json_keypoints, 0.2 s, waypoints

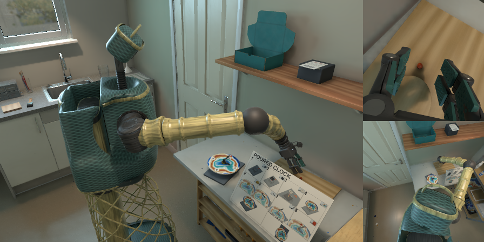R 954 -270 86, 41 -46 -79, -76 -64 -2, 53. Base. Camera 45 -1224 1060, 20 85 -49, 97 -25 -4
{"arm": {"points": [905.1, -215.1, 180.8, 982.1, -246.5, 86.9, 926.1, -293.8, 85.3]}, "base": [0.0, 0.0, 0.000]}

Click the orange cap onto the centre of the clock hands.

{"arm": {"points": [913.0, -223.2, 165.4, 980.2, -263.0, 71.2, 944.1, -293.4, 70.2]}}
